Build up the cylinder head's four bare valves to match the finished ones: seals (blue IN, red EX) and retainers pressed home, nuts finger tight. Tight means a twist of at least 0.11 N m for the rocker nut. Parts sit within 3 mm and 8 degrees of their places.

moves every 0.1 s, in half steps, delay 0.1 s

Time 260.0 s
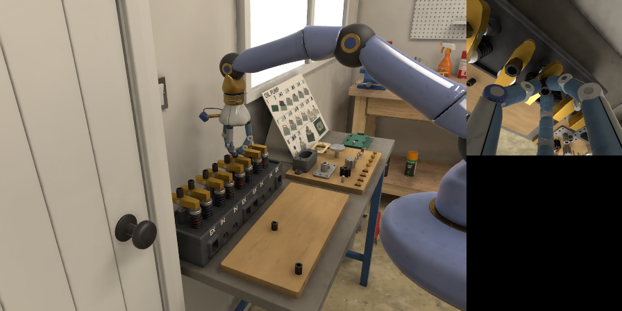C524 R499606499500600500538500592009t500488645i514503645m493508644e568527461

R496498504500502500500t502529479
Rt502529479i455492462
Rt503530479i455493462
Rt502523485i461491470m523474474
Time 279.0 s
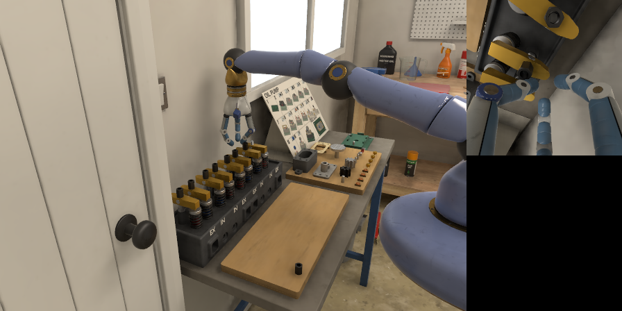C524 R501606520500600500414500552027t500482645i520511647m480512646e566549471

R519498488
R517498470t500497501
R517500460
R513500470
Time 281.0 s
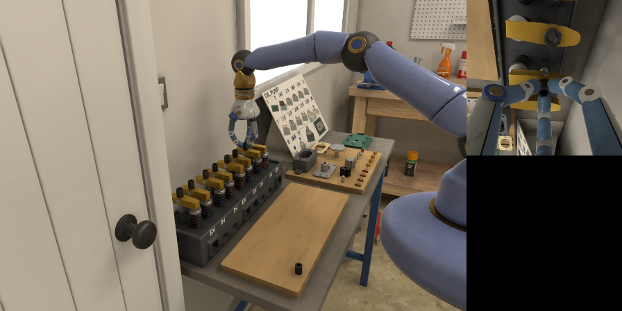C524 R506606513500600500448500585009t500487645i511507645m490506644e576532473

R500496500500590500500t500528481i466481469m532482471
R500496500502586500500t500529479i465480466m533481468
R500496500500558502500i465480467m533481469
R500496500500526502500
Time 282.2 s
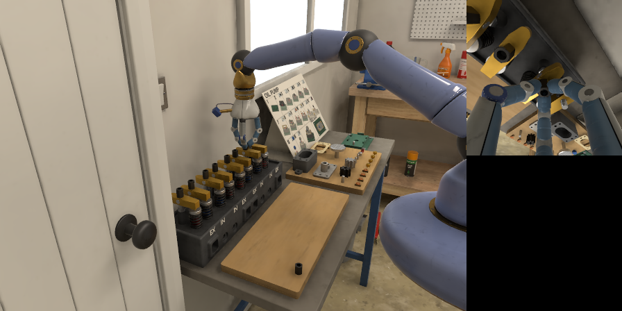C524 R507607513500600500523500597009t500487645i511507645m490506644e575531471

R500496500500508500500
R500496502500508500500
R500496502500508500500
R500496500500508502500
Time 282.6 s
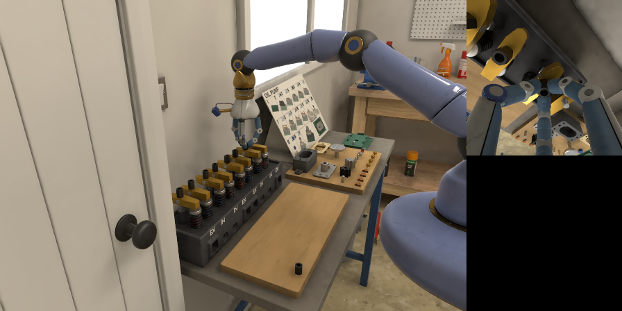C524 R507606513501600500529500596009t500487645i511506645m490506644e574531470

R500496500500508502500
R500496502500508500500
R500496502500508500500
R500496502500508500500
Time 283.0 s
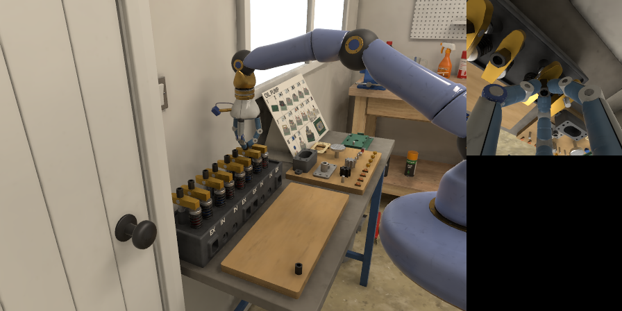C524 R507607513500600500535500594009t500487645i511506645m490506644e574531470

hold
hold
R500496500500546500500
R500496500500590500500e495498495
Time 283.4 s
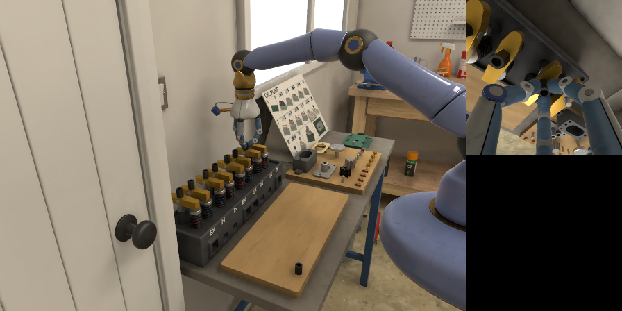C524 R507607513500600500540500591009t500487645i511506645m490506644e574531470

R500496500500608500500
R500496502500602502500t500528480i465480466m532479469
R498496502500568502500
R498496502500532500500i462483466m529477470
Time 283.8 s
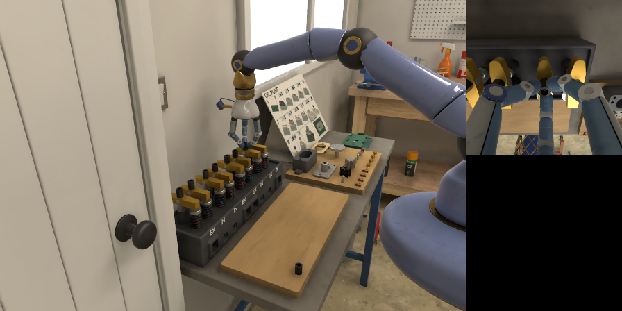C524 R507607513500600500591500542009t500487645i514503645m493509644e573530468

R498496504500514500500
R498496504502510500500i460486465m526475471
R498496504502510500500
R498496504500510500500
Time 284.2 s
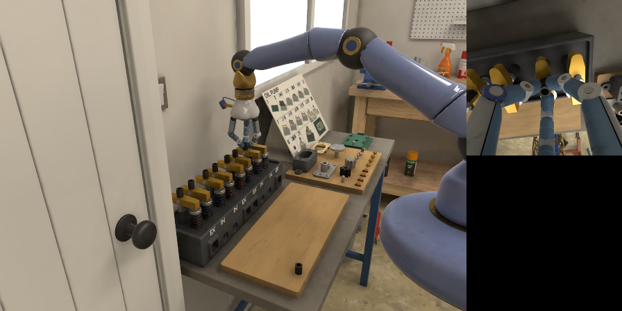C524 R507607513501600500595499531009t500487645i514503645m493509644e572530467

R498496504500508502500i460486465m526473470
R498496504500510502500
R498496504500510500500
R498496504500510500500t501528480i459487465m525472470
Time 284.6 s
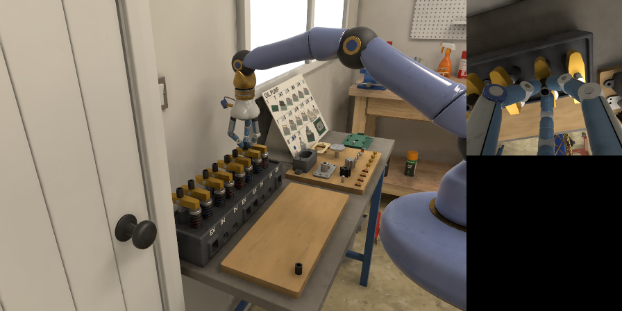C524 R507607513500600500597500525009t500487645i514503645m493509644e572530467

R498496504502510500500
R498496504502510500500
R498496504500510500500t501528480i459488465m525472470
R498496504500510502500
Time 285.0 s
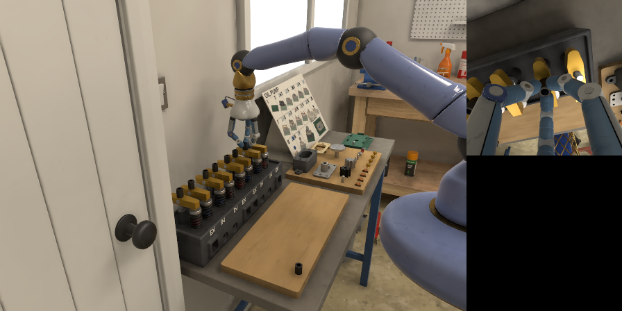C524 R507607513501600500598499520009t500487645i514503645m493509644e572530467

R498496504500510502500t501528480i458489464m525471469
R500496504500510500500
R498496504500510500500t501528480m524470469
R498496504500508500500t501528480i458489464
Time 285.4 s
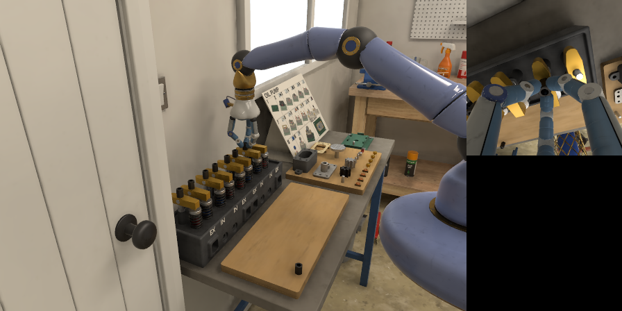C524 R507607513500600500599500514009t500487645i514503645m493508644e572529467

R500496504500506500500t501528480i458490464m524469469
Rt502528480
Rt502528480
Rt502528480m524469469
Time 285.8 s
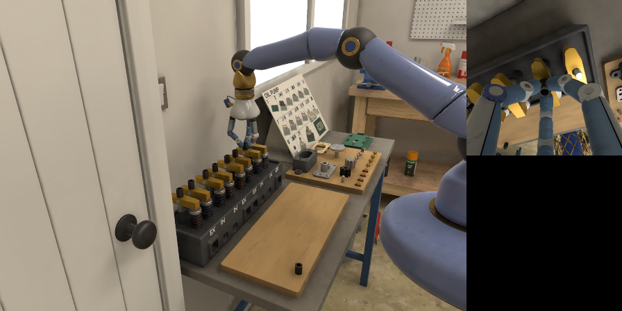C524 R507607513500600500599500511009t500487645i513504645m492508644e572530467

Rt501522486i464489472m522475476
Rt500508496i487496494m508492494
Rt500499500i500500501m500500501
Rt500499500i501501500m499500500
Rt500499500m499500500
R500500502t500499499i502501499m499500499
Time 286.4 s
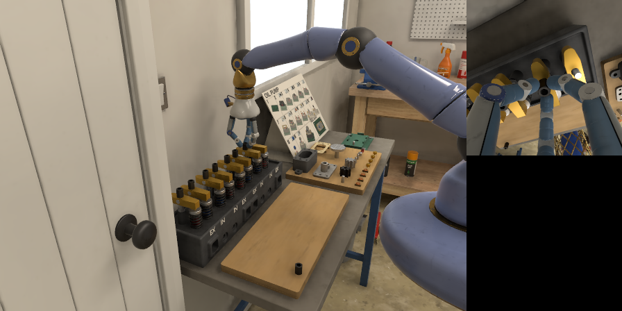C524 R506606513500600500599500511014t500484645i515504646m490510645e572530467

Rt500498499i502502499m499500498
Ri502502500
hold
Rt500501500
R500498500m500499500
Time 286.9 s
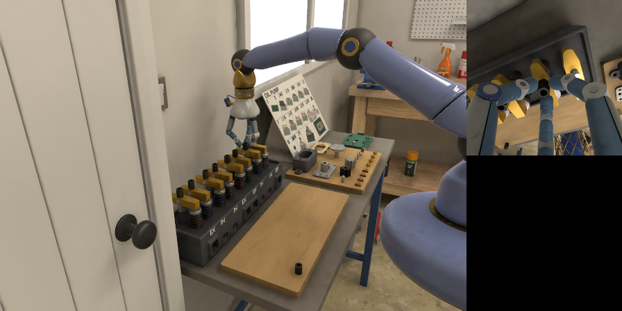C524 R507606514500600500599500511018t500482645i517506645m488511644e572530467

R500486498
R501474494500496500500
R507468473500480500500
R514472448500460500500t500498501i501502501m497500502
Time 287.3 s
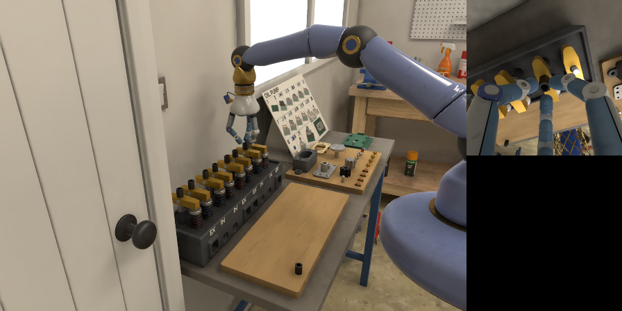C524 R507603513500600500599500513017t500483645i517506645m488510644e572529466

R520484427502444500500t500497501i501503501m495501502
R522502413500432498500t500496501i501504501m495501502e539440475
R521514407500428498500t500497501i501503501m496501501
R523518407500426498500m497500501
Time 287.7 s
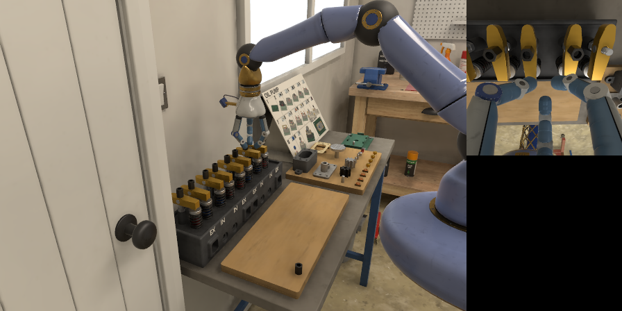C524 R511602494500600501580499559024t500480646i518510646m484511646e581513459

R523520407498426498500
R523522407498428498500
R523524407498428498500
R523524405498426498500e518480486
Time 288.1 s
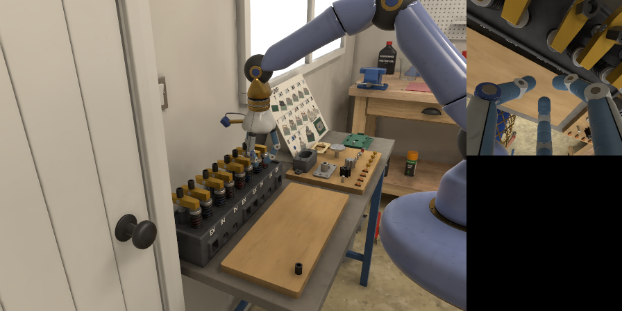C524 R516606476500600501544499590026t500479646i518510647m482511646e585507455

R523524407498428498500e515486490
R523524409498428498500e511488489
R521522407500428498500e507490487
R523524405500428498500
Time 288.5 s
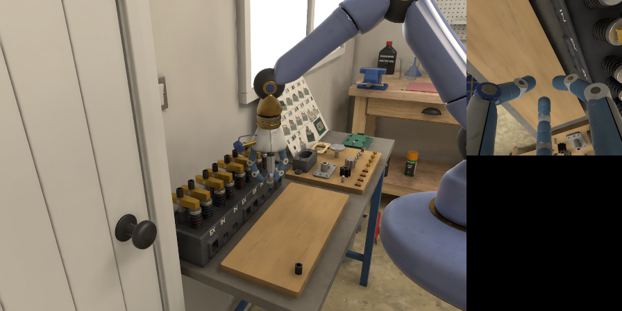C524 R521611456501600501491499600026t500479646i518510647m482510646e588503452

R523524407498428498500
R523524407498428498500
R523524407498428498500
R523524407498428498500
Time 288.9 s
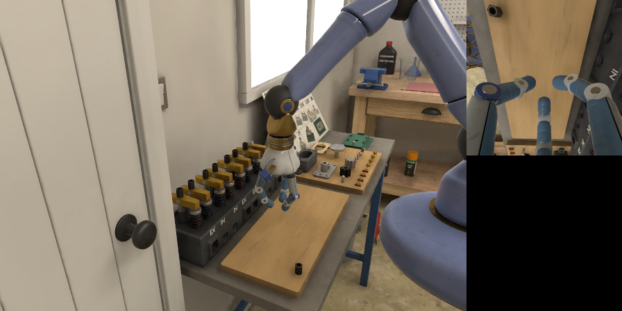C524 R526616436501600501441500581026t500479646i518510647m482510646e587502448

R521526409498430498500
R520526415498434500500e475512495
R519528423498440500500e471516497
R518528433498448498500
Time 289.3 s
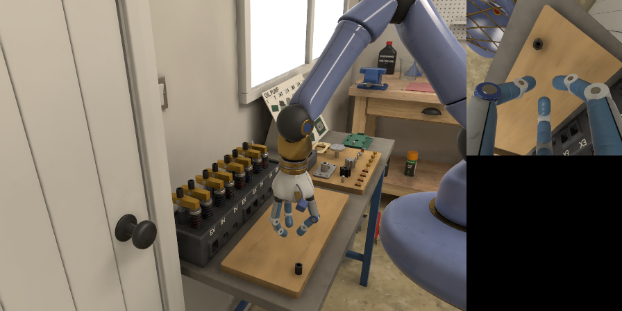C524 R530622418501600501409501542026t500479646i518510647m482510646e583503445

R511524454498466498500
R505518475500480500500
R503510492
R502504496
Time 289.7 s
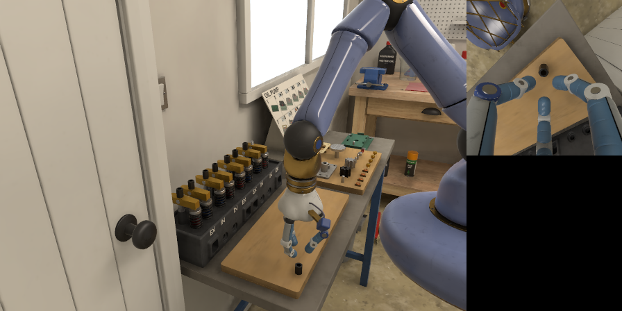C524 R532627409502600501402501520026t500479646i518510647m482510646e577506444

hold
hold
R500512502
R502526504
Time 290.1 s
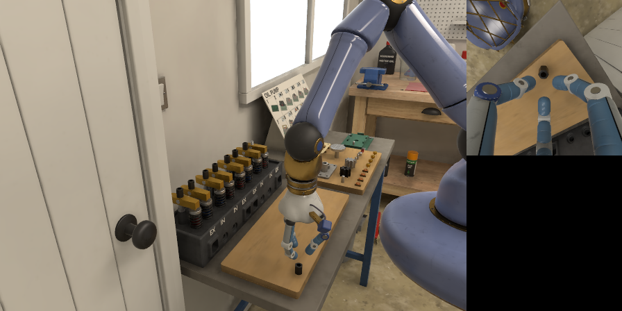C524 R532628409502600501402501520026t500479646i518510647m482510646e576507443

R502542502
R502550500500502500500
R500542500
R500528500
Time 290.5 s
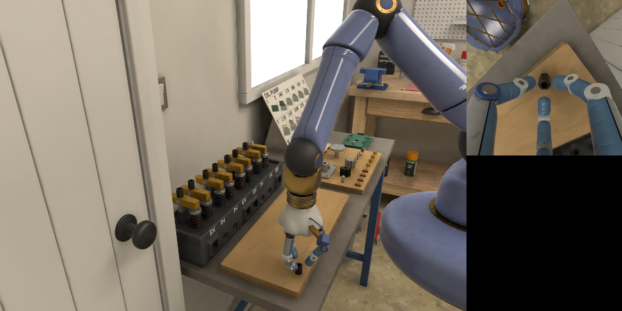C524 R533636409502600501402502521026t500479646i518510647m482510646e572510443

R502512500
hold
R500500500
hold
Rt500502500i497499500m502499500
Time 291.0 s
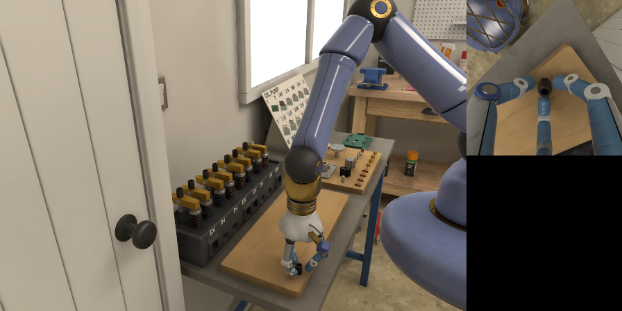C524 R533639409502600501402501521026t500479646i518510647m482510646e569512442

Rt500504500i496498500m504498500
Rt500504500i495498500
Rt500504500i496497500m504498500
Rt500504500i496498500m504498500
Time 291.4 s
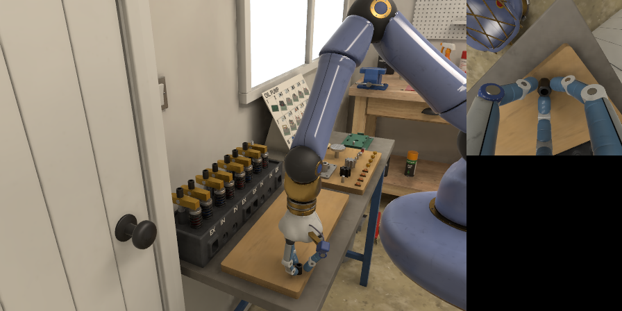C524 R533639409502600501402501521018t500483646i514509647m485509646e569512442

Rt500501500i499499499m501499500
Rt500512494i484491490m515491491
Rt500520489i475485481m524486482
R500498500t500519489i476486483
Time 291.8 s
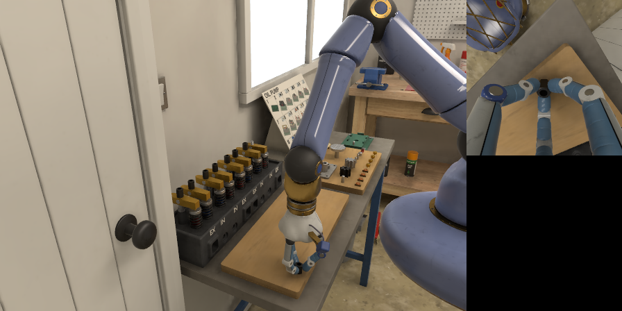C524 R533639409502600501402501521011t500486646i511507645m488507645e569512442

R500486502m522488484
R499474506500496500500i478487484m522488485
R496464531500484500500e530490533
R489460558500472500500i477486484
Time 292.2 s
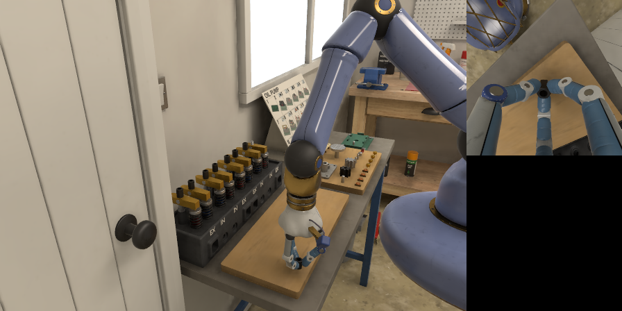C524 R532635410501600501402501518010t500486645i511507645m489506645e571510443

R486458584500460500500t500519488i475485481m524486482
R483460597500454500500t500522486i472483478m527484479
R482462603500450500500t500525484i470482474m530483475
R480464605500448500500t500526482i468480471m532482472
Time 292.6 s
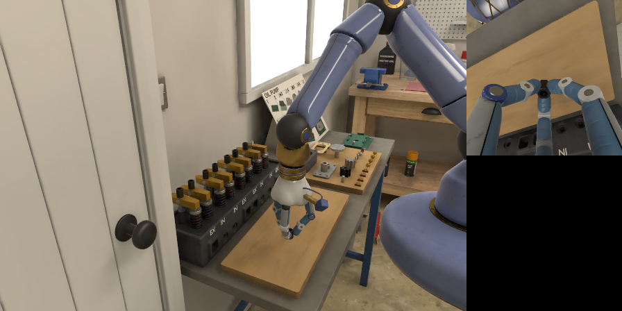C524 R529627428501600501401501488009t500487645i510506645m489506645e581509454

R482466605500448500500e544522561
R482466605502448500500e539526558
R480466605502450500500t500526482
R480468603502450500500t500527482i467480470m533481471
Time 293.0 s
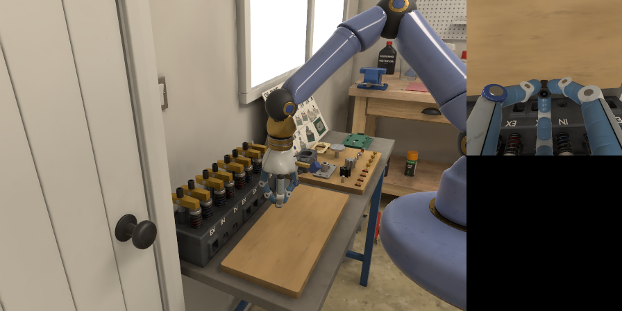C524 R525619450500600500412500452009t500487645i510507645m489507645e591513467

R482468603502448500500i466479469m533481470
R482466605502448500500t500527481
R482466605502448500500
R482468603502448500500e508540533
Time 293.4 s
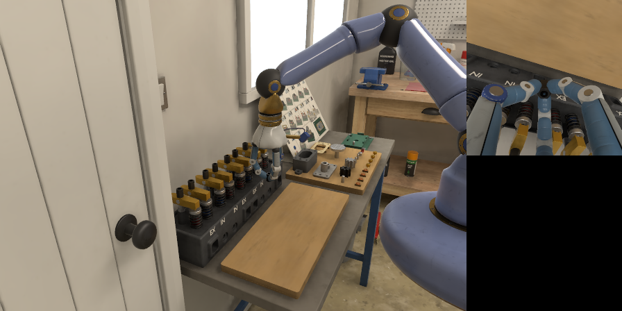C524 R521611475501600500440500420009t500487645i510507645m489507645e597520478

R482468603500448500500
R482468603502450500500
R482468601502450500500
R483470595502452500500
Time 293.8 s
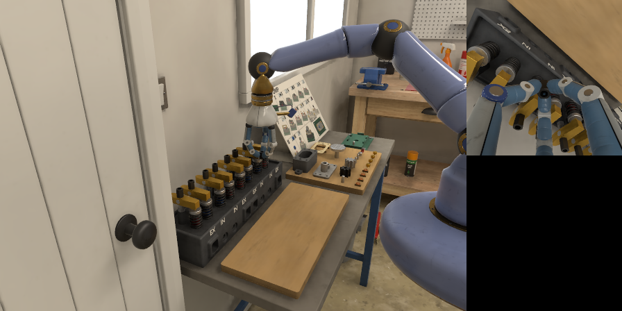C524 R518605494500600499470499405009t500487644i510507645m489507645e597527482

R483474591502454502500
R482478587502456502500
R483482579502460500500
R486488570504464500500
